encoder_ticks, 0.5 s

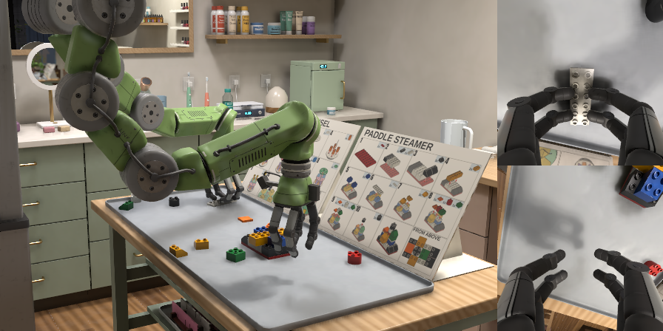R joints 8 -15 41 85 124 143 90, 439 -248 907, 0 0 -100, 90 44 0, 43, tips 18 -29 146, 18 29 146, -18 29 147, -18 -29 146. L joints 19 36 -1 52 147 105 55, 584 366 829, 0 0 -100, -29 96 0, 17, tips 19 18 130, 18 -16 131, -18 -17 131, -18 18 131. Torso joints 799. Base. Camera -249 -1289 1348, 48 85 -21, 87 -49 0
2143,1876,2511,3013,3463,3671,3067,43,18,-29,146,18,29,146,-18,29,147,-18,-29,146,2260,2463,2035,2637,3721,3246,2670,17,19,18,130,18,-16,131,-18,-17,131,-18,18,131,799,0,0,2048

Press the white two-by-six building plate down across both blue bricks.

2241,1846,2528,3008,3483,3637,2884,42,18,-30,146,18,30,146,-18,28,146,-18,-29,147,2250,2424,2075,2693,3680,3326,2613,2,19,12,127,18,-5,126,-18,-5,125,-18,4,124,799,0,0,2048
